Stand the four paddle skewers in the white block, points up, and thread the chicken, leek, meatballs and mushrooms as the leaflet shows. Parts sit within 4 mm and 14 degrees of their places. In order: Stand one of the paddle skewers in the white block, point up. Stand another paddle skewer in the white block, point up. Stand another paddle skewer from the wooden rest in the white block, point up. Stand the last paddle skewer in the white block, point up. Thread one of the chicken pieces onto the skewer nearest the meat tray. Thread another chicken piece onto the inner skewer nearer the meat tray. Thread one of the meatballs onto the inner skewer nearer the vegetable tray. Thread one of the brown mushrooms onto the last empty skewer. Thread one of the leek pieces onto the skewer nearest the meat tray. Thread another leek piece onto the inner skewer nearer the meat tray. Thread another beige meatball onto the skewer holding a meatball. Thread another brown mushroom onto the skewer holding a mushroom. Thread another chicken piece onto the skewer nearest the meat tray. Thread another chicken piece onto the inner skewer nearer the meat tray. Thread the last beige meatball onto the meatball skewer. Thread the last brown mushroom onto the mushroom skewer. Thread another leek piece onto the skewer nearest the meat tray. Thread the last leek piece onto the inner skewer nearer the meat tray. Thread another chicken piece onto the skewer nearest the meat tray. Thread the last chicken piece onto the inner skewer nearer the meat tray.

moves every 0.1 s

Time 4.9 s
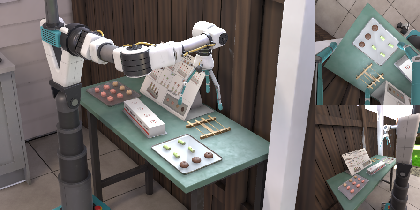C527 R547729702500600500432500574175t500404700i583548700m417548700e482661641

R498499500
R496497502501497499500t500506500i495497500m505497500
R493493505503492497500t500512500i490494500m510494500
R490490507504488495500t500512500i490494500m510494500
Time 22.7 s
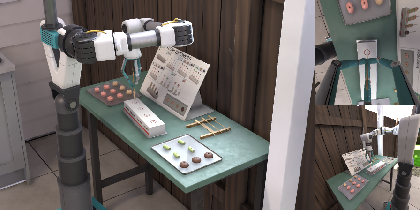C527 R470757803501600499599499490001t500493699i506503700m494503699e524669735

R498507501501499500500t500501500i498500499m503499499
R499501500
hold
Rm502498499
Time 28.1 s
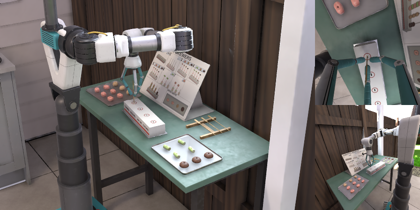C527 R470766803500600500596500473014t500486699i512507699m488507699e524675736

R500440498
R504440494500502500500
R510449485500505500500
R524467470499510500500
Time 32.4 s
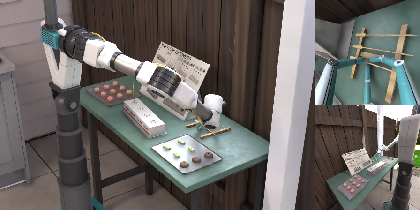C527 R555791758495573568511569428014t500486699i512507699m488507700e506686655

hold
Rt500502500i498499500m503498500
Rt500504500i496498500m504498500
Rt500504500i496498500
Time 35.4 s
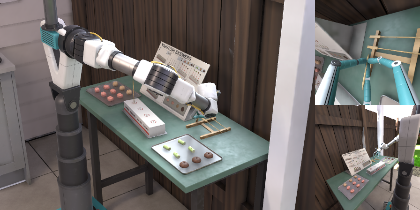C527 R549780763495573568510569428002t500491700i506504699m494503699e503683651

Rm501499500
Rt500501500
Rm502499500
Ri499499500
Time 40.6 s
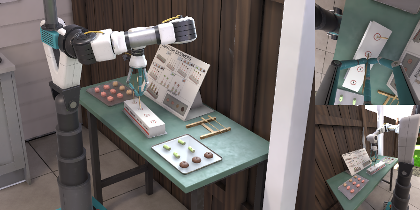C527 R478761785500600500592500538001t500492699i505503699m495503699e525659717

R499501499
R498502500
R498503500
R498503500
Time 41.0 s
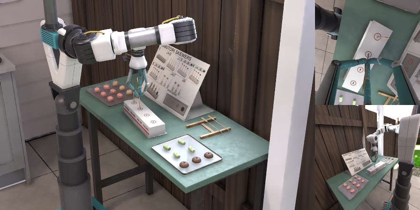C527 R478762785500600500592500538001t500492699i505503699m495503699e525659717

R499504500
R498505500
hold
hold
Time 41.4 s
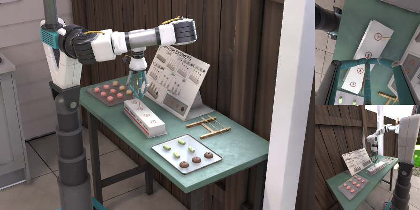C527 R478764785500600500592500538001t500492699i506503699m495503699e525660717

R499500501
hold
hold
R500503501
R502507502
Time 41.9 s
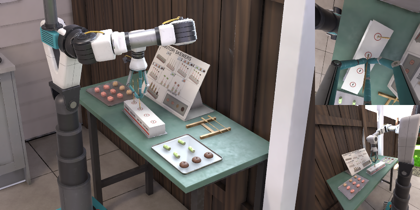C527 R478764785500600500592500538001t500492699i506503699m495503699e525661717

R502514502
R501518502
R498520500e501509503
R498519500
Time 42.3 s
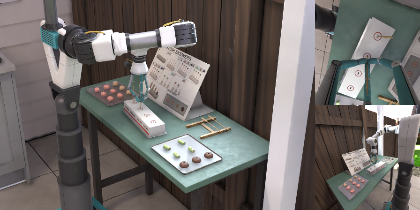C527 R479770786500600500592500538001t500492699i506503699m495503699e526664719

R498512500
hold
Ri499498499m501499499
R498500500
hold
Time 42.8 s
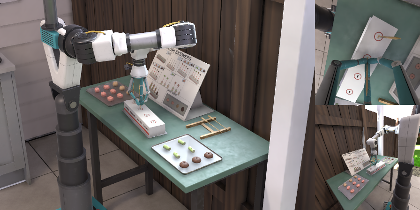C527 R479773786500600500592500538001t500492699i506503699m495503699e526665720

Rt500501500i499499500m501499500
hold
Rt500499500i501500500m499500500
Ri501501500m499501500
Rt500498500i502501500m498501500
Rt500497500i502502500m498502500
Rt500496500i504502500m495503500
Ri504502500
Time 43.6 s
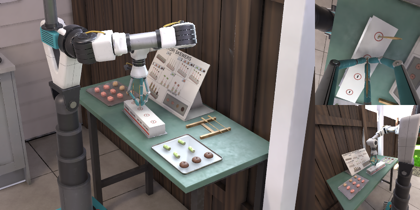C527 R479774786500600500592500538008t500488700i509505699m492505699e526665720

Rt500498500
hold
R499496500
R499481500i500501501
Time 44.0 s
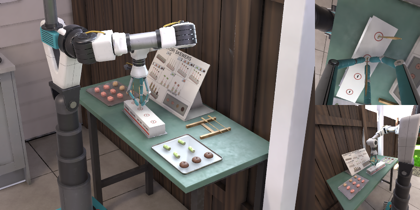C527 R479773786500600500592500538014t500486700i512506699m489506699e526665720

R499463501
R499447501
R499440499499501500500m499501501e495471482
R503441495499505500500e494471476
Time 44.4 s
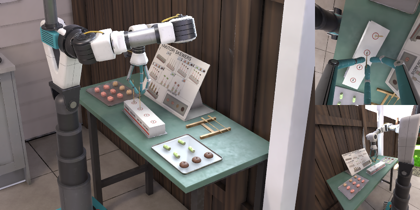C527 R479758786500600500592500538014t500486700i512507700m488507699e525657715

R510449489499511500500e494477467
R522467477500522500500e494491452
R532485467500533500500e494503439
R539497460500539500500e491510434
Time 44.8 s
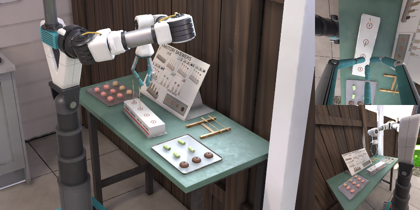C527 R488744777500600500600500509015t500486700i512507700m488507700e523652700

R542500458500541500500
R542500458499542500500
R542501458499542500500
R542504460500542500500
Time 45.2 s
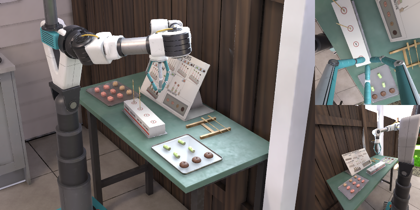C527 R504745762499600500591501458015t500486700i512507700m488507700e518658677

R545507463502541501500
R549514469506540503500
R552522475510539504500i500499500m501499500
R553533485515535507500
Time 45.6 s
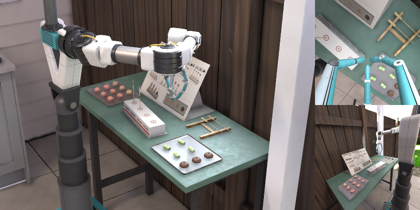C527 R522751751496599510559510420015t500486700i512507700m488507700e509667659

R554540495520530509500
R553546503523525511500e486519482
R552549508524522511500e495515492
R551550510524520512500e503514504
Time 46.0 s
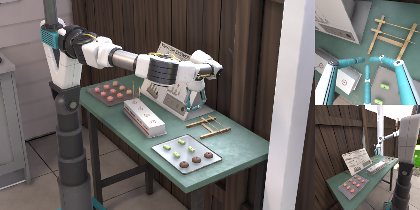C527 R540767754489592538528540413014t500486700i512506700m489506700e505674653

R550550511524519513500
R545544509521517512500
R536535507517513509500
R521520506511508505500
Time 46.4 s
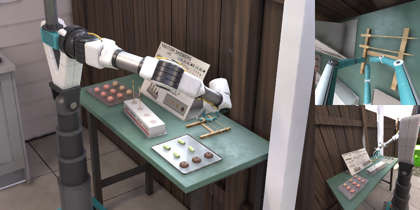C527 R556782758485578561504562422014t500486700i512506700m489506700e509681658

R508508504
hold
R498498502
hold
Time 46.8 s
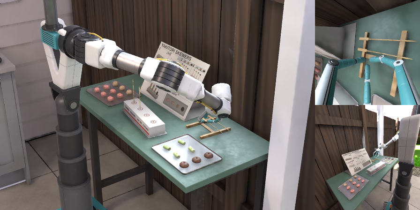C527 R557783759486576563502564423014t500486700i512506700m489506700e509683659

hold
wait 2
R497497501
hold
hold
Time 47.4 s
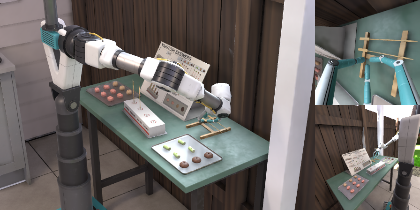C527 R557783759486576563502564423014t500486700i512506700m489506700e509683659

hold
R508505505
R517511510
R518515511
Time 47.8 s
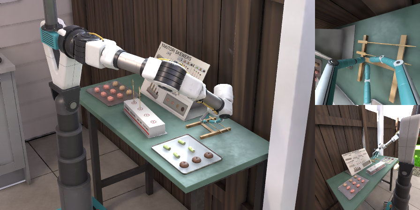C527 R561785761486576564502564424014t500486700i512506700m489506700e511684662

R512514508
R505513504500501499500
R502511502
R501507501
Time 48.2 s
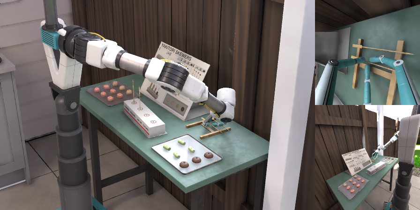C527 R563790763486576564502564424014t500486700i512506700m489506700e514687667

hold
hold
hold
Rt500505500i496498500m504498500
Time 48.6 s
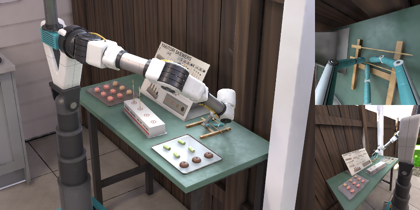C527 R564791763487576564502564424014t500486700i512506700m489506700e514687668

Rt500502499i497499499m503499499
Rt500502500i498499500m502499500
Rt500502499i498499499m502499499
Rt500502500
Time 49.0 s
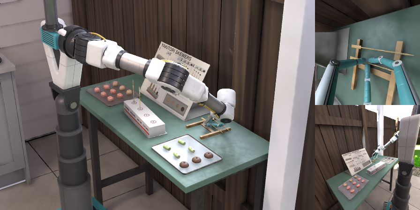C527 R564791763487576564502564424007t500490699i509505699m492505699e514687667

Rt500501500m501499500
Rm501499500
hold
Ri499499500
hold
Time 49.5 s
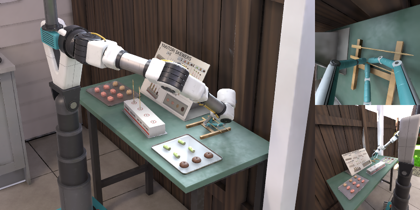C527 R564791763487576564502564424005t500490699i508504699m493504699e514687667

hold
R498498500t500501500m502499500
Ri499500500
R498497500
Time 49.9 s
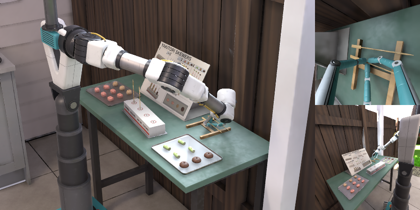C527 R564791763487576564502564424004t500491699i508504699m493504700e514687667

R497496500
R497494500
R495490501
R494484503500499500500
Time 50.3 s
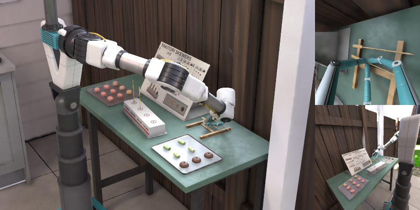C527 R563790763487576564502564424004t500491699i507504699m493504700e514687667

R492480506
R490479509i498499499
R489480511t500501499
R489481513t500501500
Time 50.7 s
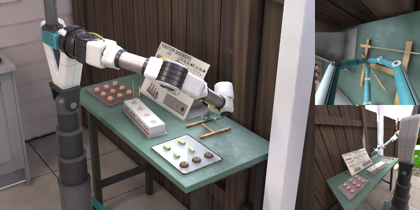C527 R561784765486576564503564424003t500491699i506504699m494503700e513684665

R491485511i499500500
R494491506
hold
hold
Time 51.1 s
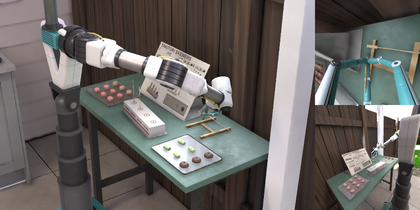C527 R558779768486576563503564424002t500492699i506504699m494504700e513683664

Ri499499500m502499499
hold
hold
Rt500501500
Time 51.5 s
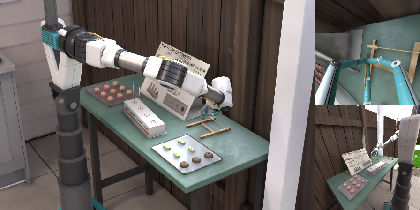C527 R558779768486576564503564424001t500492700i506503699m494503699e513683664

hold
hold
R493487505492502496500t500502499i498499499
R487476510485504493500e501482500
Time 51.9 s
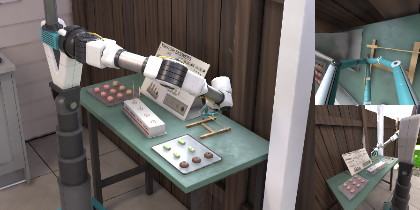C527 R558779768487577562503563422001t500492700i506503699m494503699e513682664

R484467516478506488500e505474506
R482468516475507486500e509472517
R482469514473505485500m502498499e513470525
R478471508472501485500e514467531
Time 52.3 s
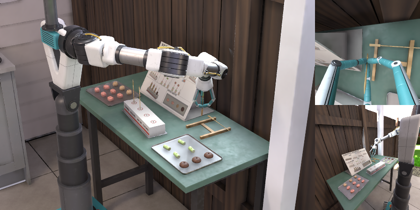C527 R553769772504592538505538408001t500492699i505503699m494503699e515672668

R468472494474491487500e509478522
R456474480477480491500e501488505
R448477466481470496500e492496485
R443480460485465501500
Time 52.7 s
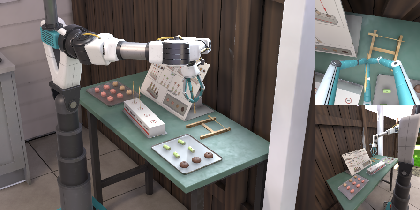C527 R543761767513598515522512403001t500492699i505503699m494503699e516665671

R439482463487461504500
R434484472489460506500
R430487488490460506500
R428490504492462505500e508490516
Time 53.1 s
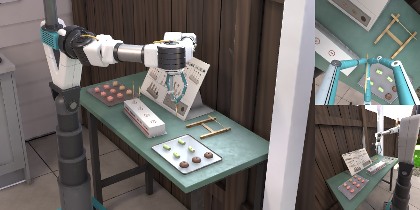C527 R518755754504600504568500427001t500492699i505503699m494503699e513665665

R429494521494465504500e517484536
R434497533497470503500e520482552
R443501537498475502500
R453504534499481502500
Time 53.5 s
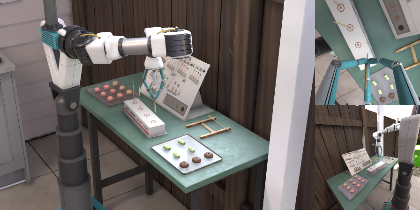C527 R495754764501600499591499458001t500492699i505503699m494503699e520658683

R468511523500488502500
R482516512501494501500
R493512504
R497506500501499500500
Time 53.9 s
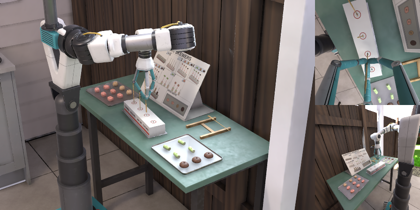C527 R486758770500600499595499469001t500492699i505503699m494503699e523659695

hold
hold
Rm502500500
R499499501500499500500
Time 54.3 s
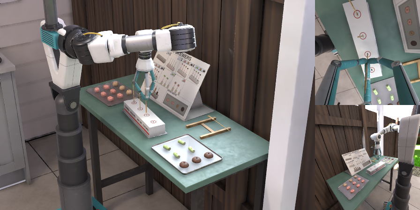C527 R486759770500600500595500469001t500492699i505503699m494503699e523659695

R499500500500495500500
R499501499500491500500m502498499
R499503498500491500500
R498504499
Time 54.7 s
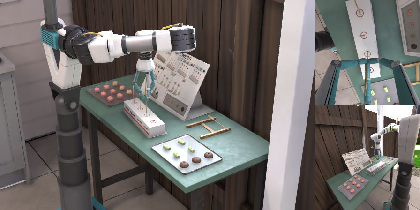C527 R487759769500600500597500477001t500492699i505503699m495503699e523660694

Rm502499499
hold
hold
R499499500
hold
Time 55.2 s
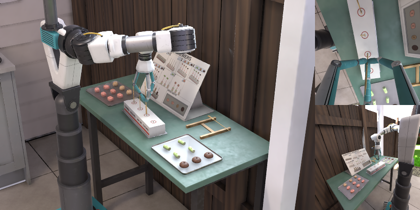C527 R487760769500600500598500479001t500492699i505503699m495503699e523660694

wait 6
R498500500
hold
hold
R499499500
hold
hold
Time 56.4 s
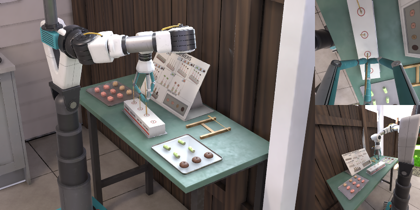C527 R487761769500600500598500479001t500492699i505503699m495503699e523661694

R499499499
R499500499
R499501499
R498502499
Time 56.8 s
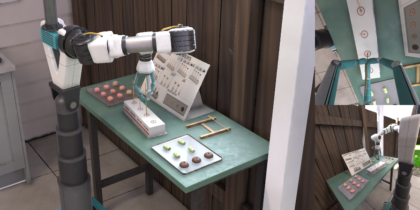C527 R487761769500600500598500479001t500492699i505503699m495503699e523661693

R498503500e499499498
R498504500
R498504500
R499505500t500501500i498500500m502498499
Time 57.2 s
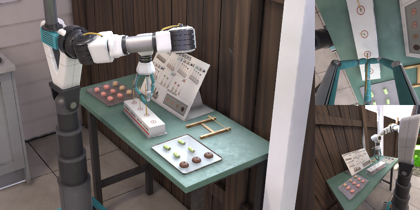C527 R487762769500600500598500479001t500492699i505503699m495503699e523660694

hold
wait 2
Ri499499499
hold
R498500500i499498499
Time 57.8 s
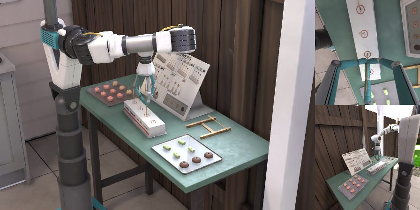C527 R487764768500600500598500479001t500492700i505504699m495503699e523661694

R498504501
R498509501
R499514501i499499500
R499518501
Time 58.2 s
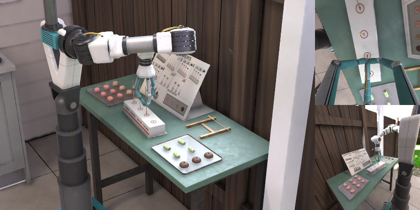C527 R487767769500600500598500479001t500492700i505503699m495503699e524662695

R498520500
R498519500
R498512500
R499505500m501499499
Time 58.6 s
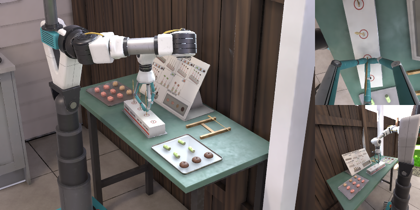C527 R487773769500600500598500479001t500492700i505503699m495503699e525666697

Ri498498499m501499500
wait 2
Ri499499500
Rt500501500i500499500m501500500
Rt500499500i501500500m499500500
Rt500498500i501501500m499501500
Rt500498500i502501500m498501500
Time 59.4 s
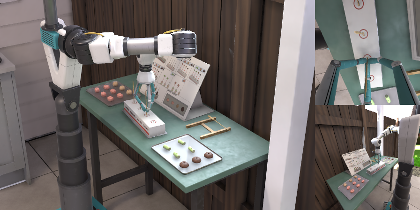C527 R487774769500600500598500479003t500491700i506504699m494503699e525666697

Rt500497500i502502500m497502500
Rt500496500i505503500m495503500
hold
Rm497502500
